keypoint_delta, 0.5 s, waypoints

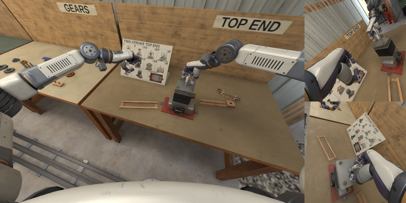R 189 386 466, -14 98 -10, -53 1 85, 20, tips 15 22 124, 15 71 125, 6 44 74, -10 40 66, -21 39 59. L -85 341 513, 45 87 22, -78 50 -39, 10, tips 18 -29 106, 18 -65 108, 6 -44 74, -10 -40 66, -21 -39 59. Base. Head 0 50. Camera 633, 0 77 64, 100 0 0

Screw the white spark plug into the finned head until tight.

R483501510555499511509499452t500500500i500500500m500500500r500500500l500500500 L500500500497502498504497502t500500500m499500500r500500500l500500500 B500500500 E500500
